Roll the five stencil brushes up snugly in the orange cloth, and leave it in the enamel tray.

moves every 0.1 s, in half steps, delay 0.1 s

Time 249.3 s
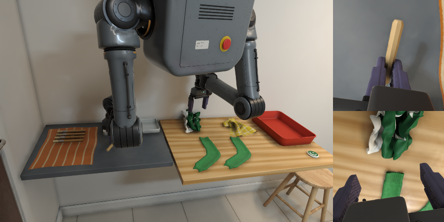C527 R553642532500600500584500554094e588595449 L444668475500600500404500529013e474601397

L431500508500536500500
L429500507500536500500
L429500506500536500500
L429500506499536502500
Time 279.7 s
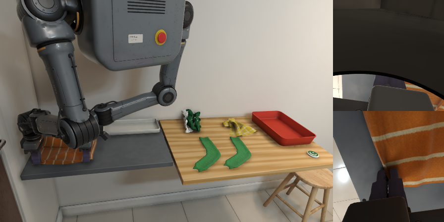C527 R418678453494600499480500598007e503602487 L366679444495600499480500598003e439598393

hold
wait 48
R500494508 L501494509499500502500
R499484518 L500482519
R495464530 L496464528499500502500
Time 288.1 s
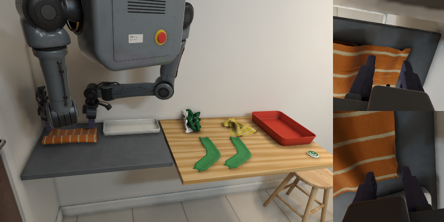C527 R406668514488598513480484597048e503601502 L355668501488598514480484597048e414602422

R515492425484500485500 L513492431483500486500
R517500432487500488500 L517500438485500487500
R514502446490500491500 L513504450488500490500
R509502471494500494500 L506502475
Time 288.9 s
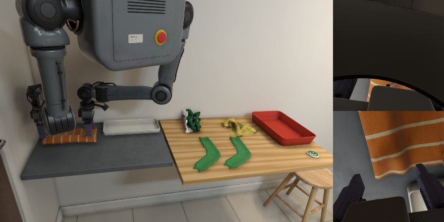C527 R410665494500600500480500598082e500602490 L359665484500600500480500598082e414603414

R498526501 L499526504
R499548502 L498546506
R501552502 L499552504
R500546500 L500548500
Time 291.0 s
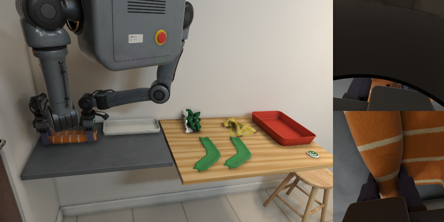C527 R410678495500600500480500598041e498602492 L359678485500600500480500598037e415602418

R500500500500500500490 L500500500500500500490
R500500500500500500490 L500500500500500500490
R500500500500500500490 L500500500500500500490
R500500500500500500490 L500500500500500500490
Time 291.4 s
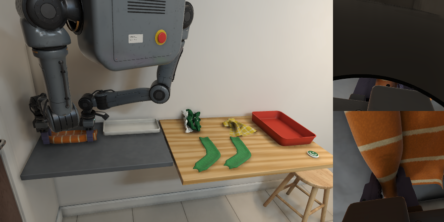C527 R410678495500600500480500598024e498602492 L359678485500600500480500598027e415602418

R500500500500500500490 L500500500500500500490
R500500500500500500490 L500500500500500500490
R500500500500500500490 L500500500500500500490
R500500500500500500493 L500500500500500500495
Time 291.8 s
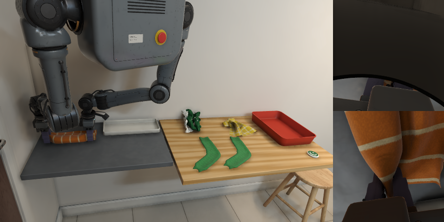C527 R410678495500600500480500598014e498602492 L359678485500600500480500598010e415602418

R500500500500500500493 L500500500500500500495
R500500500500500500490 L500500500500500500495
R500500500500500500490
R500500500500500500495
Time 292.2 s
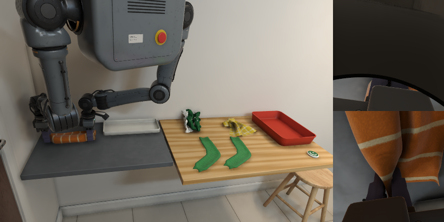C527 R410678495500600500480500598008e498602492 L359678485500600500480500598007e415602418

hold
R500500500500500500494
R500500500500500500494
R500500500500500500494
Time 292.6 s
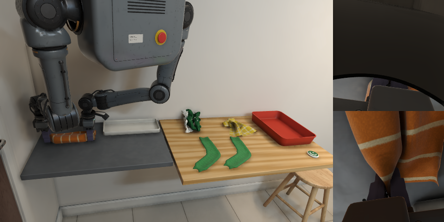C527 R410678495500600500480500598012e498602492 L359678485500600500480500598007e415602418

hold
hold
hold
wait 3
R502476499 L500478500
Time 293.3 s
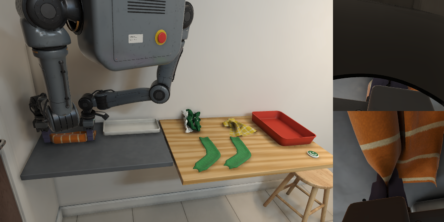C527 R410678495500600500480500598007e498602492 L359678485500600500480500598007e415602418

R502450499 L500452500
R508430502 L506428502
R519420506 L517418505
R544428513 L545428512
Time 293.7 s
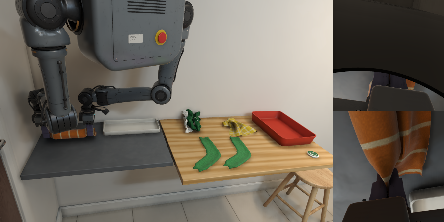C527 R411666495500600500480500598007e502602490 L359666485500600500480500598007e414603413

R567446520 L569446519
R587468524 L585468524
R592486526 L590486526
R594494529 L595494525500498500500
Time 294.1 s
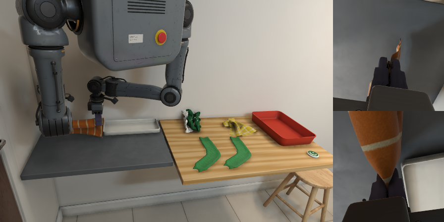C527 R424656499500600500480500598007e514603487 L372656489500600500480500598007e413603409

R594494529 L595494525
R594494529500498500500 L592494526
R594496527 L592494528
R594496527 L594494527e502500513
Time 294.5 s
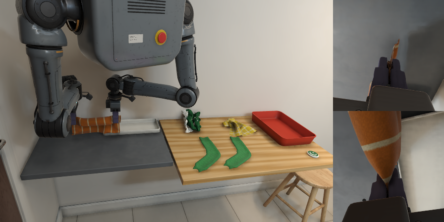C527 R444655505499600499479500598007e532600480 L393655494499600500479500598007e412603407

R592494528 L592494526e505500518
R594494527 L592494526
R592494528502498499500 L592494526501498498500
R590494528 L592494526
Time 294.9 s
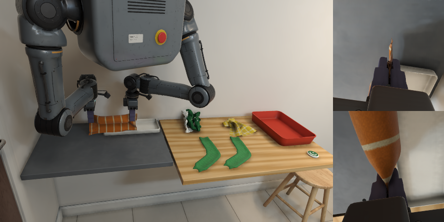C527 R468653512499600499479500598007e546590463 L416654501499600500479500598007e412602413

R584496526 L586494526
R571496520 L569494519
R554496516 L552496514
R527498508 L527498508500500500500
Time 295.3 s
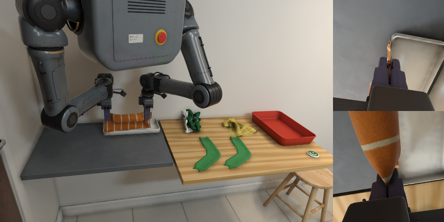C527 R485652517500600500478500598007e541584447 L434652506500600500478500598007e414602419

hold
R501500502
hold
hold
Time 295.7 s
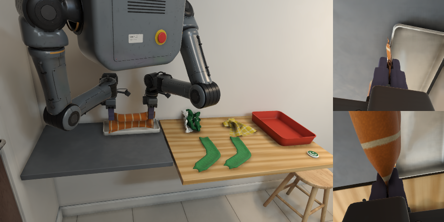C527 R487652517500600500478500598007e541584446 L436652506500600500478500598007e415602420

hold
hold
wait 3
R504506516504500501500 L504506516504500501500
R506514529510500503500 L508512530510500503500
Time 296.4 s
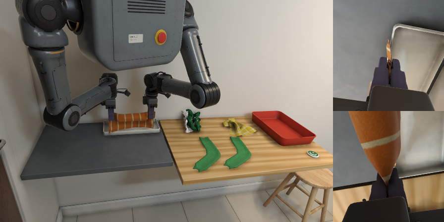C527 R487653519499600501478499598007e541584447 L436653507500600501478499598007e415602421

R502522534518500503500 L505522533516500503500
R496532528522500505500 L498534529522500505500
R495540524524500505500e617478630 L497540524525500506500
R493542523525500508500 L495538524525500506500
